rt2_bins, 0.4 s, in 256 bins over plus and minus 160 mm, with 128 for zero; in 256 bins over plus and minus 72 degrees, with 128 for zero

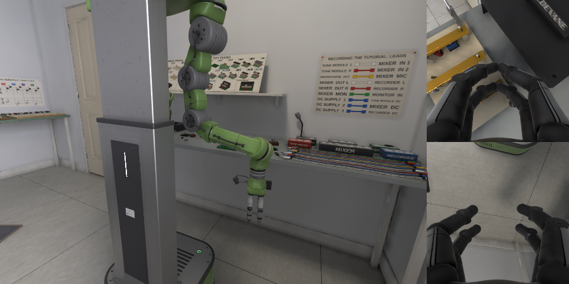R 36 -435 659, 0 0 -100, 98 22 0, 60, tips 18 -38 147, 18 38 147, -18 38 147, -18 -38 147. L 603 462 862, 34 47 -82, 81 -58 0, 0, tips 18 6 147, 18 -7 147, -18 -8 146, -18 5 146. Base. Camera -652 -575 1107, 88 41 -24, 43 -90 2

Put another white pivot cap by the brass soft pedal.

0 128 128 128 128 128 128 134 128 128 128 128 128 128 128 128 128 128 128 128 116 128 149 128 128 128 255 128 128 128 128 128 128 128 128 128 128 128 128 128 128 128
